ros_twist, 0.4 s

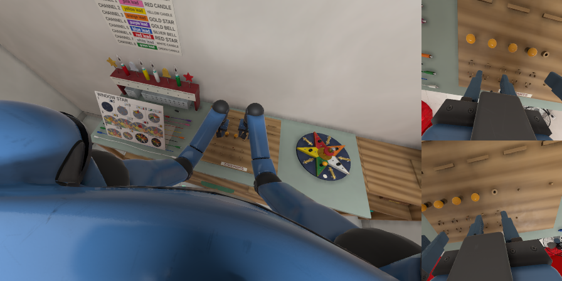R 544 -62 128, 0 0 -100, 0 -100 0, 42. L 517 89 131, 0 1 -100, 2 -100 -1, 42. Base. Camera 90 15 881, 44 12 -89, 27 -96 0

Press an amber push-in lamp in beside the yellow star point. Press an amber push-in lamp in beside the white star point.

right_twist: {linear: {x: 0.069, y: 0.086, z: -0.089}, angular: {x: 0.00, y: 0.01, z: 0.02}}
right_gripper: {position: 0.042}
left_twist: {linear: {x: 0.091, y: 0.110, z: -0.073}, angular: {x: 0.00, y: 0.00, z: -0.02}}
left_gripper: {position: 0.042}
cmd_vel: {linear: {x: 0.000, y: 0.000}, angular: {z: 0.000}}
